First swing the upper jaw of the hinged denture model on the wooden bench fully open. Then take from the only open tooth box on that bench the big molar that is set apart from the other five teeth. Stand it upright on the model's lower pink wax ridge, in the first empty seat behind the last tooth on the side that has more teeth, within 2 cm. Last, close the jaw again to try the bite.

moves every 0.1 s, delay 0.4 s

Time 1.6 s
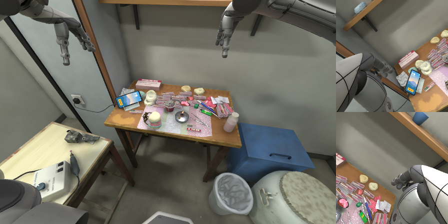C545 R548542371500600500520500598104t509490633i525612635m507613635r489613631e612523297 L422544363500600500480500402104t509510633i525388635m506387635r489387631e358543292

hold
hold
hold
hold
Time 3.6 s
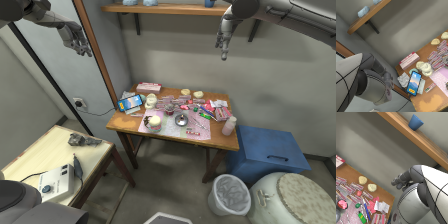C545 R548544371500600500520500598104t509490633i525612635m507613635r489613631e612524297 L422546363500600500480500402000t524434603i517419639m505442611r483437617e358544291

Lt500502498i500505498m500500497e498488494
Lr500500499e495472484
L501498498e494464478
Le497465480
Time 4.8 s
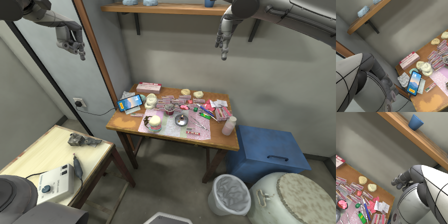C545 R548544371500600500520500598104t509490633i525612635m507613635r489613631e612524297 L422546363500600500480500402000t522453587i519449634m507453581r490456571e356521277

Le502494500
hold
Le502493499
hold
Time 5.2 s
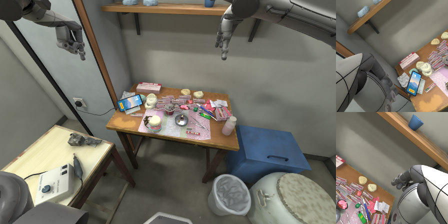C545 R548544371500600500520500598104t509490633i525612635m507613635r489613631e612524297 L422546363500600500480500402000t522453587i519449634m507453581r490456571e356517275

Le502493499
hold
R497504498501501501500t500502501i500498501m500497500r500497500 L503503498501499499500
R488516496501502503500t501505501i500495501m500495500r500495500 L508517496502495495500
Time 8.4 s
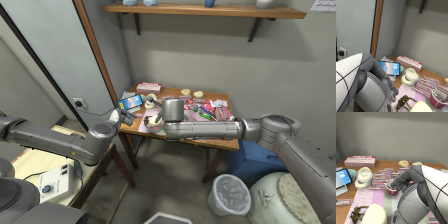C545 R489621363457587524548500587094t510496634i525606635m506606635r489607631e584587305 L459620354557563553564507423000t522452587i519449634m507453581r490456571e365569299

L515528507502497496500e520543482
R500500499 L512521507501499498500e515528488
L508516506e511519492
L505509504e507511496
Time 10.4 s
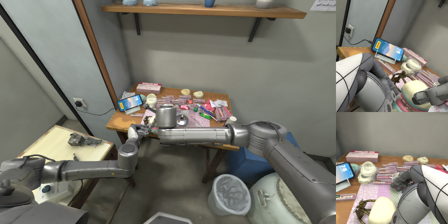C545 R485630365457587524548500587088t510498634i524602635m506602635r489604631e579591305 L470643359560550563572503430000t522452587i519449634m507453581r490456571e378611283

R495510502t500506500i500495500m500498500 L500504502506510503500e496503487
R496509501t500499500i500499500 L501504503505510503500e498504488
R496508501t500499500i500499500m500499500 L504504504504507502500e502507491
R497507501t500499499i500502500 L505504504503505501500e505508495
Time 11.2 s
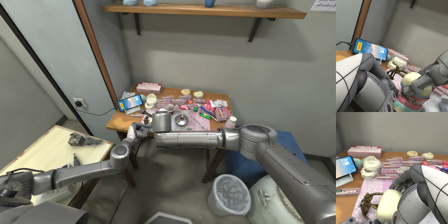C545 R481639367457587524548500587074t511505634i524595635m506596635r489596631e574595304 L471647362570547553552518416000t522452587i519449634m507453581r490456571e375613273

hold
Li499497501
hold
hold
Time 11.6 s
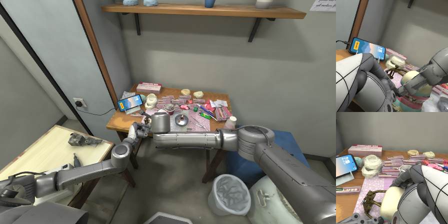C545 R480640368457587524548500587074t511506634i524596635m506596635r489596631e573596304 L472648363571546553550519416000t522453587i519450634m507453581r490456571e376616272

Li499496501
hold
hold
hold
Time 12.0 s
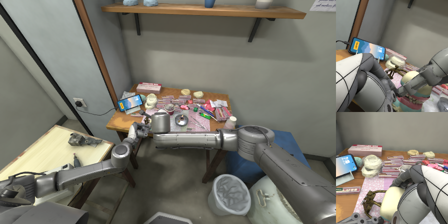C545 R480640368457587524548500587074t511506634i524596635m506596635r489596631e573596304 L472648363571546553550519416000t522453587i519450634m507453581r490456571e376616271

Li499495502
Ri500499500m500499500r500499500
R502499500500499501500t501503500i500495500m500496500r500496500 L502505499499498501500
R504499501500498501500t501504500i500494500m500495500r500495500 L503507499499497501500e510512494
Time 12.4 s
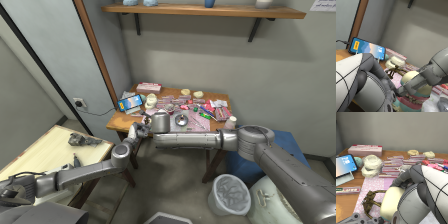C545 R480640368457587524548500587074t511506634i524596635m506596635r489596631e573596304 L472648363571546553550519416000t522453587i519450634m507453581r490456571e376616271

R504499501500497500500t501504500i500494500m500495500r500495500 L504509499499497501500i498495501e511515490
Rt501504500i501500500m500495500r500495500 L503511499e510513491
Rt501504500i500501500m501500500r500495500 L502513500i498495502e509511492
Rt500507500i500495500m500498500r500496500 L502515501i497492503e509511492
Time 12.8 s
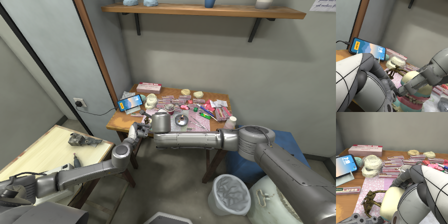C545 R480640368456587524548500588070t512508634i524593635m506594635r489594631e573596304 L472648363570546554552519417000t522452587i519449634m507453581r490456571e377617272

Rt501521498i499486499m500493499 L502517501i498497501e510511492
Rt502533494i499478498m500488498 L502519501i498495501e510511492
Rt502534493i498477497m500487497 L503521501i498496501e510511492
Rt503535492i498476496m500486497r500499500 L503522500e511511491
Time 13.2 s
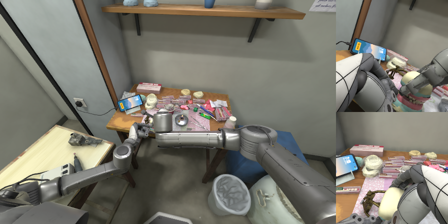C545 R481640369456587523546500589065t512511634i525593635m507592636r489587631e574595305 L472648363569545556553520418000t522452587i519448634m507453581r490456571e380621268

Rt503535492r500497500 L503524501e511512491
Rt502535492 L503526501i497494502e512512491
R501501501t502535492m499485497r500495499 L501501501500500500500e500500500
Rt502535492i498475496r500495499
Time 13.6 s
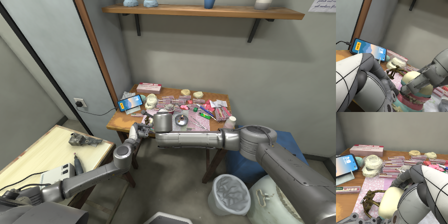C545 R480641369456587523546500589061t513514634i525591635m507591635r489586631e574595305 L472648364570544556553520418000t522453587i519450634m507453581r490456571e382624265

Rt502535492i498476497m500486498 Li498496501
R501500499t503537492m500488498
Rt503537492 Li499499500
Rt503537492 L501500499
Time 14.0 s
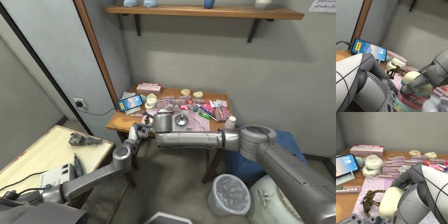C545 R480641369455587523546500589061t512513634i525589635m506590635r489583631e574595304 L472648364570544557553521418000t522453587i518445635m507453581r490456571e383625262

Rt502536492
Rt502536492m500487498 Li499499500
Rt502536492 Li499500500
Rt502536492 L500499499498500500500i499502500
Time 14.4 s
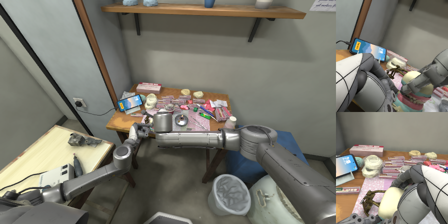C545 R480641368456587523546500589061t512513634i525590635m507590635r489583631e574595304 L472648364570544556553520418000t522452587i518445636m507453581r490456571e383625262

Rt502536492 L501497499494498499500e503502500
Rt502536492 L501496499490497499500e505504500
Rt502536492 L502497499488496498500i500503499e503501506
Rt502536492 L502498498489497499500
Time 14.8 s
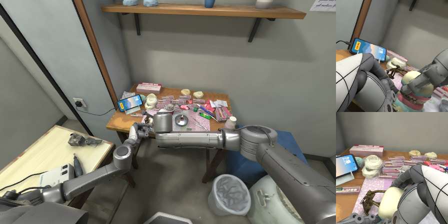C545 R481641368456587523546500589061t512513634i525590635m507590635r489583631e574595304 L472648364570544556553520418000t522452587i518445635m507453581r490456571e383625262

Rt502536492 L502502498493498500500
Rt502536492 L502505499
Rt502536492 L502509499i500502499
Rt502536492 L502512498
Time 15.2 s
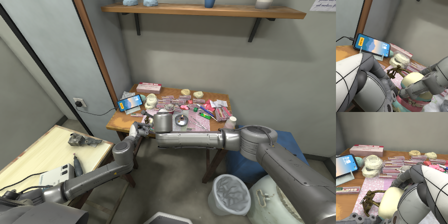C545 R481641368456587523546500589061t512513634i525590635m507590635r489583631e575595304 L472648364569550553557507418000t522452587i518448635m507453581r490456571e384626262

Rt502536492 L502514498i499500500
Rt502536492 L502516498
Rt502536492 L502518498
R500500500t502536492 L503520498
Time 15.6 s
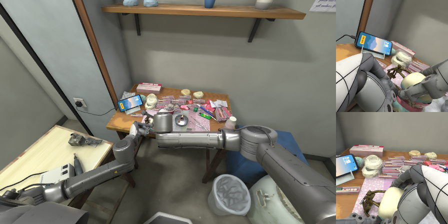C545 R481641369456587523546500589061t512513634i525590635m507590635r489583631e575595304 L472648364568551552558505419000t522453587i519450634m507453581r490456571e384626264

R500499500t502536492
R499497500t502536492 L503520498497500501500i499498501
R499495501t502536492 Li498498501
R499492501t502536492
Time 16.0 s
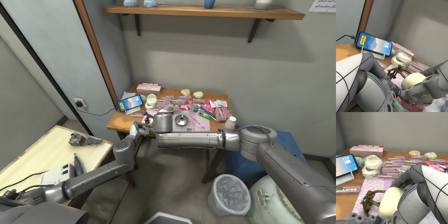C545 R481641369456587523546500589061t512513634i525590635m507590635r489583631e574596305 L472648365569550553558506419000t522453587i519450634m507453581r490456571e384626264

R498490501t502536492 Li498497501
R498487501t502537492 L504520497
R497485501t502537491
R497483502500500500500t503537492i499478497m500488498r500495500 Li497495501
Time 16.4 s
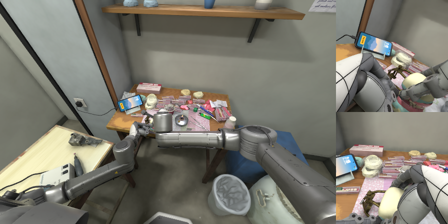C545 R481641369456587523546500589061t512513634i525590635m507590636r488583631e574595305 L472648365569550553558506419000t522453587i519451634m507453581r490456571e385626264

R497487501499500499500t503537492m500488498r500496500
R497491502499500499500t503536492i499476496 Li497495501
Rt503536492r500498500
R499495501t503536492
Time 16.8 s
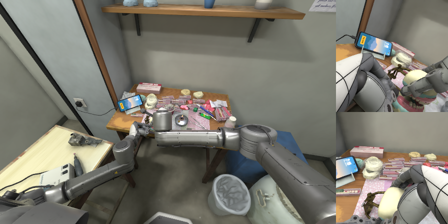C545 R480637369456587523546500589061t512513634i524590636m506590635r488583631e574595305 L472648365569550553558506419000t522453587i519450634m507453581r490456571e384626264

Rt503536492
Rt503536492
Rt503536492r501498500
Rt503536492 Li497494502
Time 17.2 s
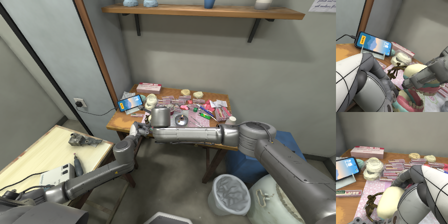C545 R479636370458588521546501589060t513513634i525590636m506590635r488582631e573592307 L472648365569550553558506419000t522453587i519451633m507453581r490456571e385626264

Rt503536492
R499497501501500500500t502531494i498479497m500490498
R498494502500500499500t501525496i498483498m500492499r500499500 L503519498i497493502
R495490503499500498500t501520497i499486498m500493499e493489507 L503518498
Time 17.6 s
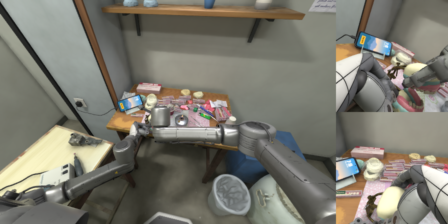C545 R479635370457588521546501589060t513514634i525590636m506589635r489582631e572592307 L472648365569550553558506419000t522453587i519451634m507453581r490456571e385626264

R492487504499500497500t501517498i499487499m500494500 Li497493502
R490485506499500496500t500514499i499489499m501495500r500500499 Li497492502
R488485507498500495500t500512499i499489499r500501500
R486486508498500495500t500511499i499490499m501496499
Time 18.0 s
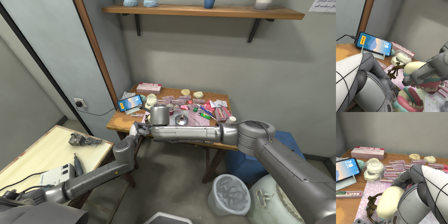C545 R479634370459589520546501589061t512513634i525591636m506589635r489582631e572592307 L472648365569550553558506419000t522453587i519450634m507453581r490456571e385626264

R485487508498500495500t500510499 Li496491502
R484489509498500495500t500510500i500491500m500497500
R483492509498500495500t500509499
R483493509498500495500t500509499e471484504
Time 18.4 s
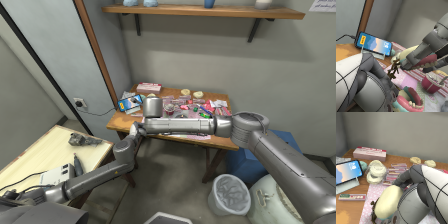C545 R474628372464592517546501589061t512513634i524591636m507589635r489583631e565585311 L472648365569550553558506419000t522453587i519450634m507453581r490456571e385626264

R483496510498500495500t500508499i500491499e471486502 Li496490503
R483498509499500495500t500508499e471487501
R485501508499500496500t500508499e474489500 Li496489503
R488502507499500497500t500508500e478488500
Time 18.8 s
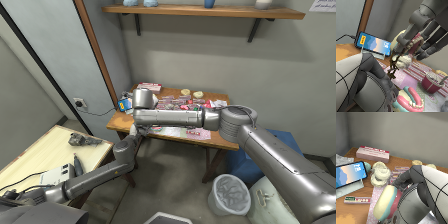C545 R468625376471595513546502589062t512513634i524592636m507589635r489583631e555580313 L472648365569550553558506419000t522453587i519450634m507453581r490456571e385626264

R491502505499500497500t500508500i499490500e482488500
R494501504t500507500e488491500 Li496489502
R497501502t500507499e493493501
R500500501500500500500t500507499e498497500
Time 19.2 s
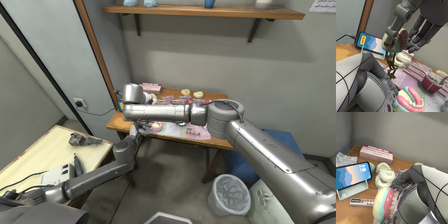C545 R461626380477597511546501589061t512513634i525592635m506589636r489583631e543575314 L472648365569550553558506419000t522453587i519450634m507453581r490456571e385626264

Rt500508499i500492499 Li496488503
R500500500t500508499
Rt500508500 Li495487503
Rt500508500
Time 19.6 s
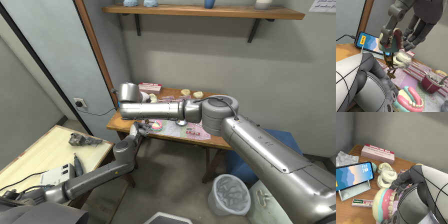C545 R459626381480597510546501589061t512513634i524591636m506589636r489583631e538571314 L472648365569550553558506419000t522453587i519450634m507453581r490456571e385626264

R500502500t500505500i499494500m500498500
Rt500502500i500498500m500499500e499497501
R499502501t500500499i500501500m500501500
Rt500499500r500501500e497492502
